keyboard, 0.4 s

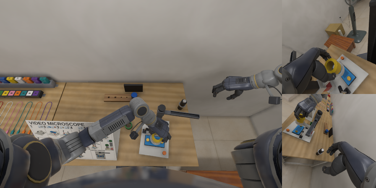R 407 552 302, 0 100 0, -93 0 37, 49, tips 15 15 125, 24 79 125, 7 79 126, -10 41 66, -21 39 60. L 86 671 131, 0 100 -5, -90 2 44, 51, tips 15 -13 124, 24 -79 125, 6 -79 125, -10 -43 56, -22 -42 51. Base. Head 0 60. Camera 853, 0 87 49, 100 0 0

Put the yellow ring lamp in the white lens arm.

R> x1 L> f2 w2 x14
